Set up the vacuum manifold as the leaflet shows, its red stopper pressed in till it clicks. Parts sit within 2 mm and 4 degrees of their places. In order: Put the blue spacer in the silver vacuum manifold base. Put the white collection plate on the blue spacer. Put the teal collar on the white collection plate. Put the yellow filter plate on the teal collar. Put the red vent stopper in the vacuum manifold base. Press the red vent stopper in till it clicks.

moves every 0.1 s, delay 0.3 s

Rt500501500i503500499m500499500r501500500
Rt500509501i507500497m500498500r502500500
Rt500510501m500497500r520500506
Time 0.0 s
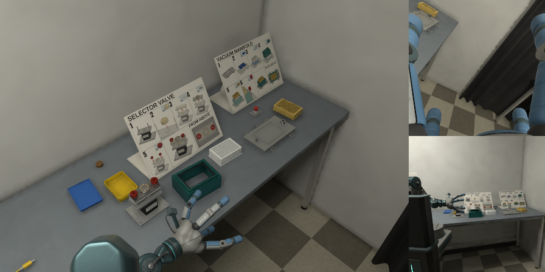C542 R510722408574507567565522427161t500407658i593500658m500593658r407500658e456670325

Rt500511501m500496500
Rt500513500m500495501r520500505
Rt500514500m500494501r520500503
Rt500513499m500493501r520500502
Rt500510498m500494500r520500501
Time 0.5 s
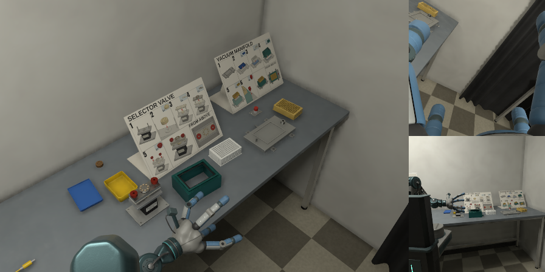C542 R510722408574507567565522427152t500418659i599500655m500589658r423500663e456670325

Rt500506499m500494501r520500500
Rm500493500r520500498
Rm500493500r520500497
Rm500494500r520500496
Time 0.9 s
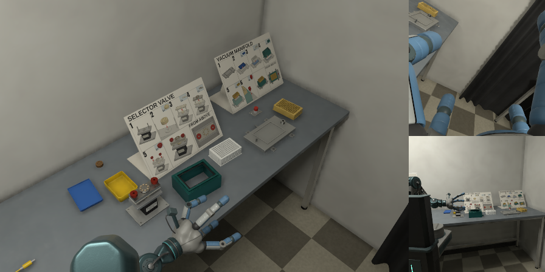C542 R510722408573507567565522427129t500434658i600500655m500582659r445500665e456670325

Rm500494499r519500495
Rm500494499r519500494
R500493500m500493499r518500493
R500482500m500493499r518500492
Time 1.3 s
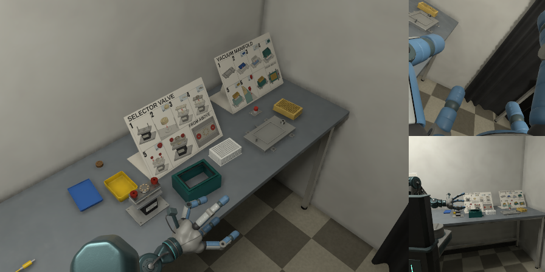C542 R510722408573507567565522427120t500436658i600500655m500575659r468500662e456670325

R500478500r517500491
R500481500r517500490
R500486500m500498500r516500489
R500492500r515500488
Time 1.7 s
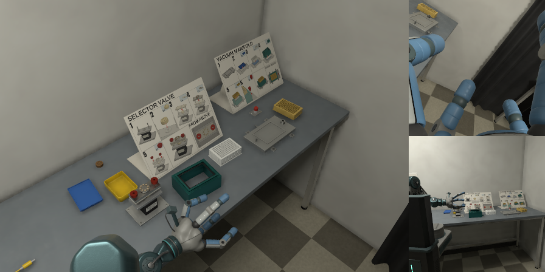C542 R510717408574507567565522427112t500436658i600500655m500567658r489500654e458669319

R500496500r514500488
Rr513500487
Rr512500486
Rr510500488
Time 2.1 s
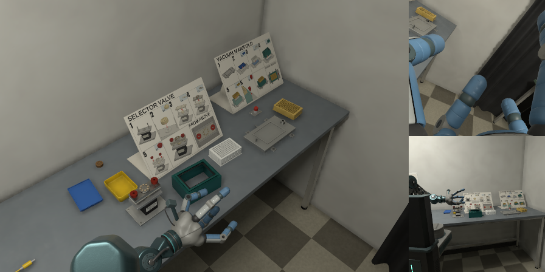C542 R510712408574507567565522427110t500436658i600500655m500565658r507500641e459668315

Rr506500490
R500500501r504500492
R499500502r502500493
R496501505499500501500r502500493
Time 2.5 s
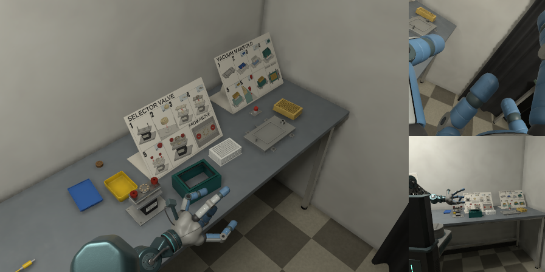C542 R510712408573507567565522427110t500436658i600500655m500564658r521500627e459668315

R492501509r501500494
R489502512498499502500r501500494
R485503516497499502500r501500494
R482503519497498502500r500500494
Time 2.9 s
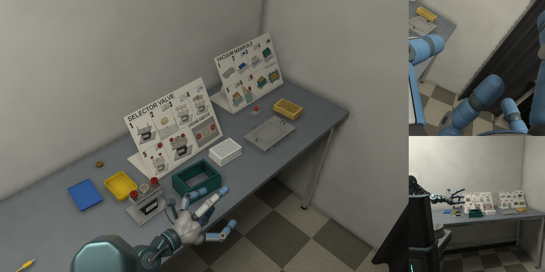C542 R509712409573508567565522427110t500436658i600500655m500564658r524500618e458668317

R478504523497498503500r500500494
R476504526496498504500r500500494
R472504529495497504500r500500494e487499517
R469504532494495504500r500500494e486499519
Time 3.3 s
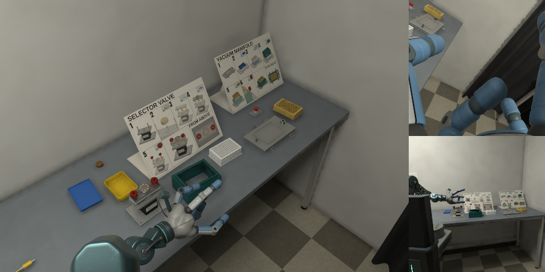C542 R502713417572513568565521427110t500436658i600500655m500564658r525500611e455669322

R466505535493495504500r499500494
R463505537493494505500r499500494
R459505539493493505500r499500495
R456505540492492504500e490500528
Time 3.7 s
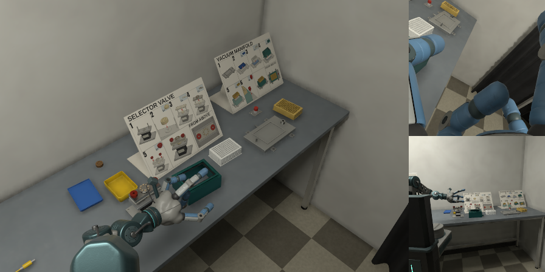C542 R489715430568522570567519429110t500436658i600500655m500564658r524500605e450669330

R454505541491491504500r500500498e492499529
R453504542491489505500e494500530
R451502540491488505500e494501530
R449501539490487504500e495501531
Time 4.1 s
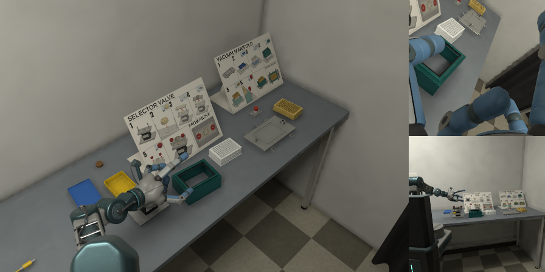C542 R471718446559535573573515433110t500436658i600500655m500564658r524500599e445669342

R448501538490486503500e497501532
R449500535490484503500e499501531
R449498531490483503500e501501530
R450496527491483503500e502501530
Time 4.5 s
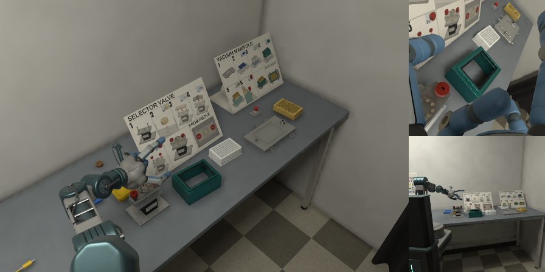C542 R450719463544549575582511444110t500436658i600500655m500564658r524500598e442670356

R452495524491482502500e504502529
R454493520491481501500e506502528
R456492515492480501500e508502526
R460491510492480501500e510501524
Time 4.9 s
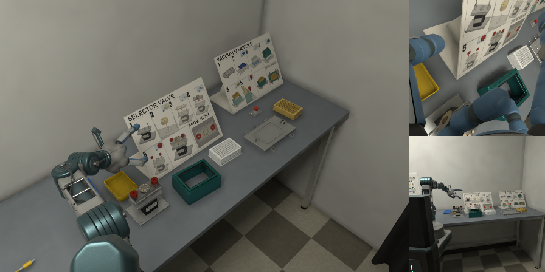C542 R427719476525561575593507464110t500436658i600500655m500564658r524500598e442671369

R464491505493480500500e511501522
R467489501494480500500e512501521
R470489497494480499500e512502519
R474489494495481499500e512502517
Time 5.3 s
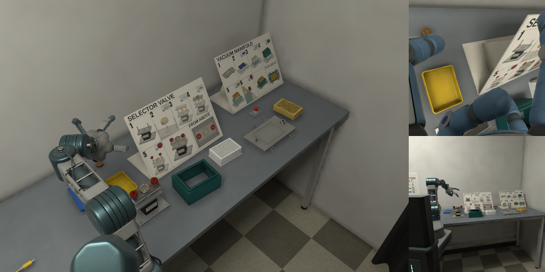C542 R409716482504570571599504491110t500436658i600500655m500564658r524500598e445672380

R477489491496482499500e513502514
R481489489496482499500e513502513
R485489487496483499500e513502511
R488489486497485499500e512501509
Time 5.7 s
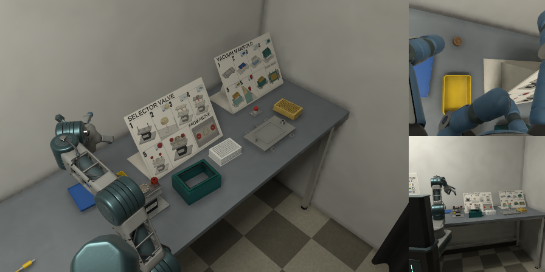C542 R396711480486575564598502518110t500436658i600500655m500564658r524500598e450673387

R490490486498486499500e511501508
R492492486498487499500e510501506
R494493487498488499500e509501506
R495493488499490499500e508501505
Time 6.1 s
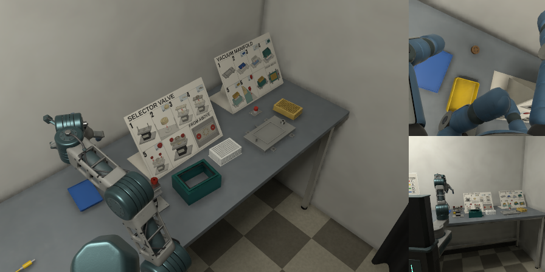C542 R389707474474579556591501541110t500436658i600500655m500564658r524500598e454674391

R497494490499492499500e506501503
R498496492499494499500e504501502
R498497494499495499500e504501502
R499499496e503501501
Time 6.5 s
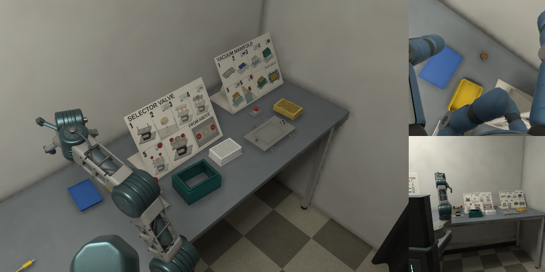C542 R386704468467580550584500555110t500436658i600500655m500564658r524500598e458674392

R500499499500499500500e502501501
Re501501500
hold
hold
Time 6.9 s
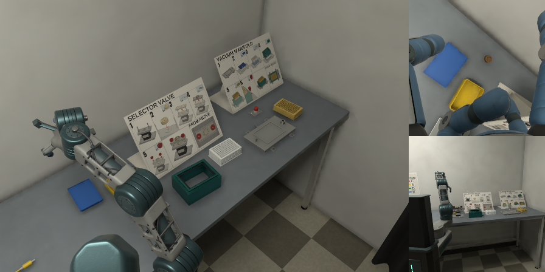C542 R386703466465581547580500560110t500436658i600500655m500564658r524500598e458674393

R500510500
R500522499
R501534499
R501542499
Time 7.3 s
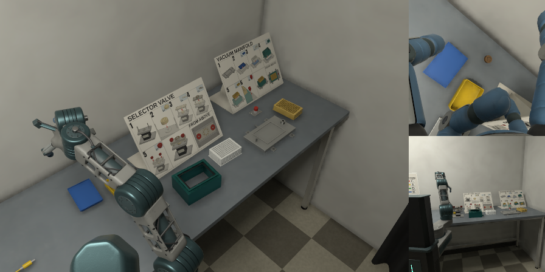C542 R385703466465581547580500560110t500436658i600500655m500564658r524500598e459674393

R501550499
R501555499
R500556499
R500555499
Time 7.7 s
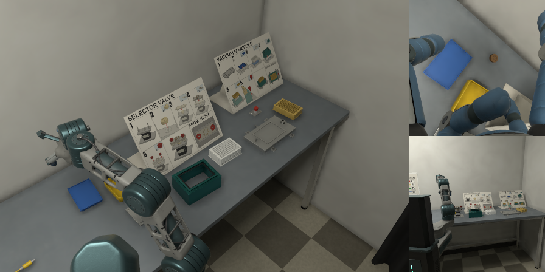C542 R386719466466581548580499559110t500436658i600500655m500564658r524500598e465674393

R500548500
R500539500
R500526500
R500516500
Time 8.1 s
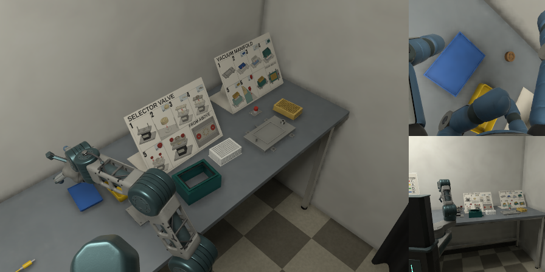C542 R386742465466581547580499560110t500436658i600500655m500564658r524500598e466676395

R500508501
R500504501500500501500
hold
hold
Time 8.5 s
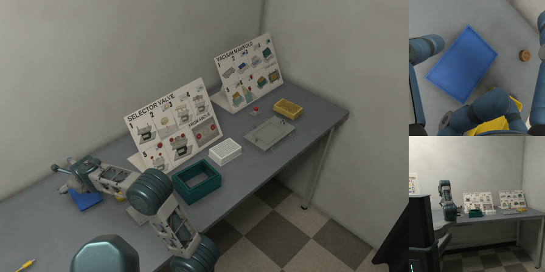C542 R385752466465581547580500560110t500436658i600500655m500564658r524500598e464678396

hold
hold
R499508502
R497517503
R496526506500499499500
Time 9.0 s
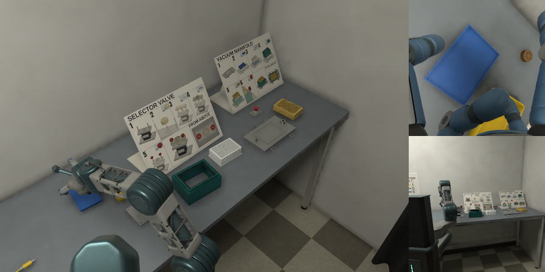C542 R385753466465581547580500560110t500436658i600500655m500564658r524500598e465678396

R495530507
R495529507e490515510
R495525506
R497518505
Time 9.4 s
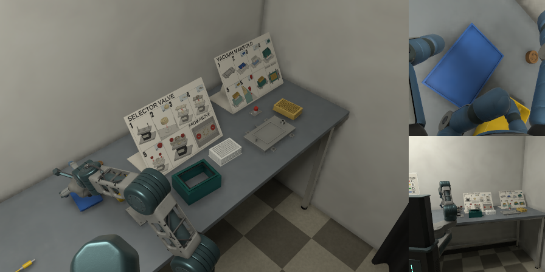C542 R384761468465581547580500560110t500436658i600500655m500564658r524500598e460681400

R497512504
R498507502
R500504501
R500503500
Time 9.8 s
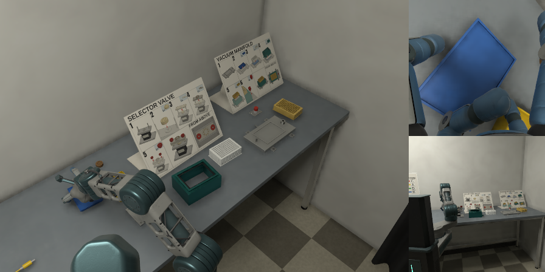C542 R382771470465581547580500560110t500436658i600500655m500564658r524500598e457686403

hold
hold
hold
R500501501
